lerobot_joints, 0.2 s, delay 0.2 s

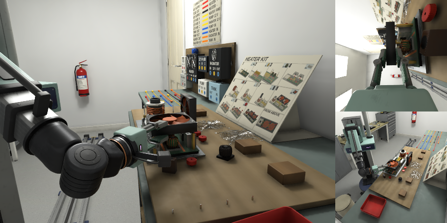R joints -7 62 29 29 92 -86 -28, 493 282 93, -4 100 0, 0 0 -100, 24. Torso joints 699. Base. Camera 829 -141 276, -58 78 -24, 81 59 -3
{"j1.pos": -6.9, "j2.pos": 61.6, "j3.pos": 29.3, "j4.pos": 29.3, "j5.pos": 92.4, "j6.pos": -86.1, "j7.pos": -28.4, "grip.pos": 26, "t1.pos": 698.8, "forward.pos": 0.0, "left.pos": 0.0, "turn_left.pos": 0.0}

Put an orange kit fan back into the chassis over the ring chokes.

{"j1.pos": -6.9, "j2.pos": 61.2, "j3.pos": 30.3, "j4.pos": 30.3, "j5.pos": 92.6, "j6.pos": -86.2, "j7.pos": -28.9, "grip.pos": 13, "t1.pos": 698.9, "forward.pos": 0.0, "left.pos": 0.0, "turn_left.pos": 0.0}
